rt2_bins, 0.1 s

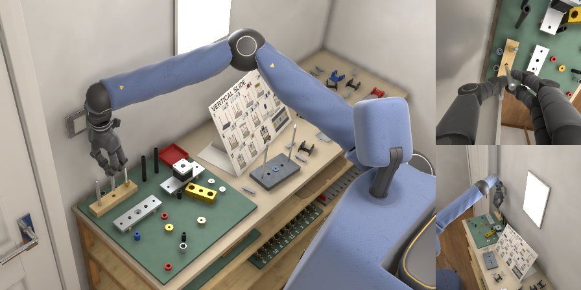R 854 194 1031, -4 -4 -100, -97 -23 5, 0, tips 0 -11 176, 15 14 178, -15 4 176. Base. Camera -219 916 2334, 47 -56 -68, -73 -69 6

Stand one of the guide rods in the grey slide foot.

0 124 120 143 128 128 128 255 128 128 128 128 128 128 128 128 128 128 128 128
